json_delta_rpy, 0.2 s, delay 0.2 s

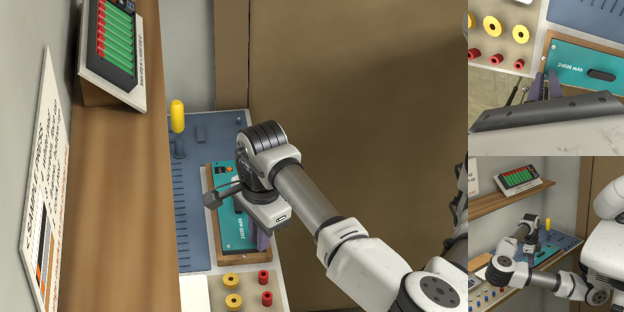R 591 -144 43, 0 0 -100, 26 -97 0, 12. Camera 899 635 1021, -23 -69 -68, -95 32 0

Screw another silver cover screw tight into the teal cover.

{"arm": {"position": {"x": 0.0, "y": 0.0, "z": -0.1}, "rotation": {"roll": 0.0, "pitch": 0.0, "yaw": 22.5}, "grip": 0.00}}
